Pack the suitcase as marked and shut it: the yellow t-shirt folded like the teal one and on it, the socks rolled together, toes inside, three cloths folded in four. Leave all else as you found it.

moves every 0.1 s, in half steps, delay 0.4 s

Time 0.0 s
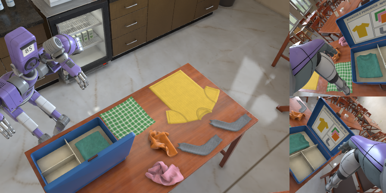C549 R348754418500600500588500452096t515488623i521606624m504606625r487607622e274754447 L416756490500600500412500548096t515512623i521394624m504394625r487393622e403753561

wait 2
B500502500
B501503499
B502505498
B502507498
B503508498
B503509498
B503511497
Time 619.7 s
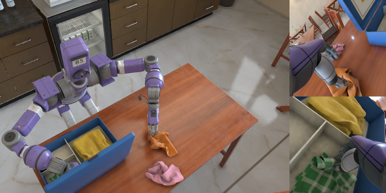C549 R407865410480597485577525559000t514537625i522549625m503548626r488546622e335811433 L520835473500600491496509600068t515495624i521412625m504412625r487411621e520798575

R487458488505500493500
R486460488504500495500
R484460487504500495500e492484503
R484460487504500495500e492482503
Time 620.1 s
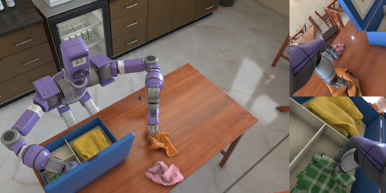C549 R405859409482597486578522559000t514537625i522549625m503548626r488546622e333809434 L520835473500600491496509600068t515495624i521412625m504412625r487411621e520798575

R480460485503500497500
R478462485503500497500
R477462482503500497500
R475464481503500497500
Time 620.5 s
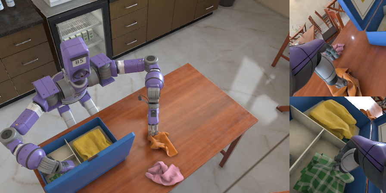C549 R403851407486598489578517560000t514537625i522549625m503548626r488546622e332807434 L520835473500600491496509600068t515495624i521412625m504412625r487411621e520798575

R473466481503500497500
R471470480
R470476477501500498500
R470484477501500498500
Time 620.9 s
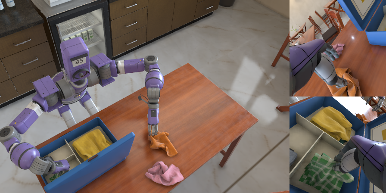C549 R397842403489599492579513560000t514537625i522549625m503548626r488546622e331804435 L520835473500600491496509600068t515495624i521412625m504412625r487411621e520798575

R469488475
R467488474
R464490472
R464494472
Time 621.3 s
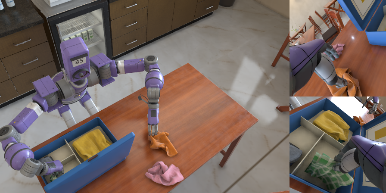C549 R391836398492599494579511560000t514537625i522549625m503548626r488546622e331803435 L520835473500600491496509600068t515495624i521412625m504412625r487411621e520798575

R466500473500500500500
R467506476
R473508481
R480508485
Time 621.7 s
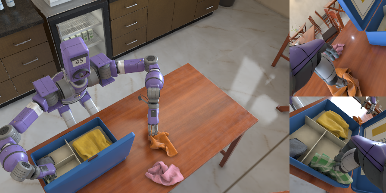C549 R385833393492599494579510560000t514537625i522549625m503548626r488546622e331803435 L520835473500600491496509600068t515495624i521412625m504412625r487411621e520798575

R490504492
hold
hold
hold
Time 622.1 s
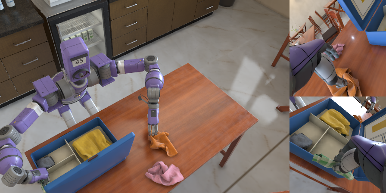C549 R377834387492600494579510560000t514537625i522549625m503548626r488546622e332803434 L520835473500600491496509600068t515495624i521412625m504412625r487411621e520798575

hold
R504508501
R507516505
R510520508e492502503
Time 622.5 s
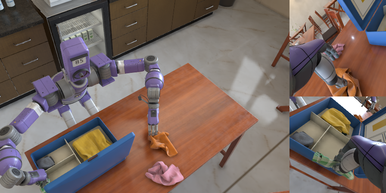C549 R376835387492599494579510560000t514537625i522549625m503548626r488546622e332803434 L520835473500600491496509600068t515495624i521412625m504412625r487411621e520798575

R514518512e492502503
R520512515e491500505
R525510519499500502500
R527506519
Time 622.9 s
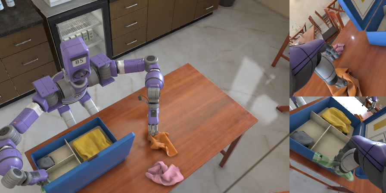C549 R378838388492599494579510560000t514537625i522549625m503548626r488546622e331803435 L520835473500600491496509600068t515495624i521412625m504412625r487411621e520798575

R526508521499500502500
R526508521
R525508519498500499500
R525508519
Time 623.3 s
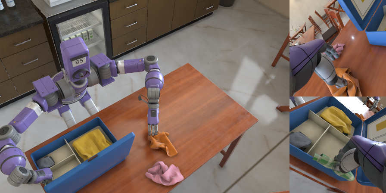C549 R383840391491599493579512560000t514537625i522549625m503548626r488546622e330803435 L520835473500600491496509600068t515495624i521412625m504412625r487411621e520798575

R525510519499500502500
R525510519
R524510516
R523512518
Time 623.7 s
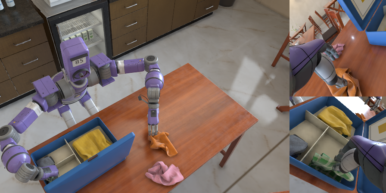C549 R388842396490599492579513560000t514537625i522549625m503548626r488546622e329804436 L520835473500600491496509600068t515495624i521412625m504412625r487411621e520798575

R523514518
R523516518499500502500
R522516515
R522518515
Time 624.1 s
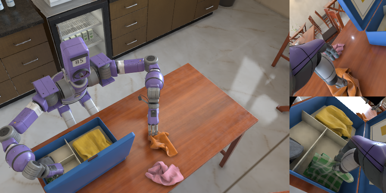C549 R393844400489599492579514560000t514537625i522549625m503548626r488546622e330805435 L520835473500600491496509600068t515495624i521412625m504412625r487411621e520798575

R520520515498500499500
R517520516
R518520514499500502500
R518522514
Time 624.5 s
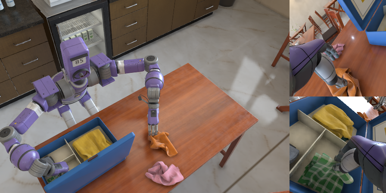C549 R398848403488599492579515560000t514537625i522549625m503548626r488546622e331807435 L520835473500600491496509600068t515495624i521412625m504412625r487411621e520798575

R518524514
R516524513
R515524510497500501500
R515526510e505500498
